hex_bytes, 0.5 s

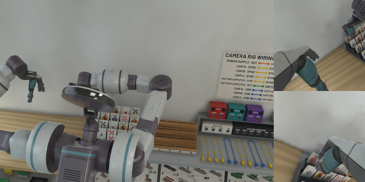R -233 926 1705, 9 99 4, 34 -7 94, 5, tips 21 39 153, 24 76 155, 9 54 93. L -563 812 1586, 0 100 0, -20 0 -98, 119, tips 21 14 152, 30 -130 154, 6 -130 154. Camera 1117, 2 44 90, 100 -4 0

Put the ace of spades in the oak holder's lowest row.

7E67939DB800800800F388008008008008008008008008008027FF800800800800000800800800800800800800800800
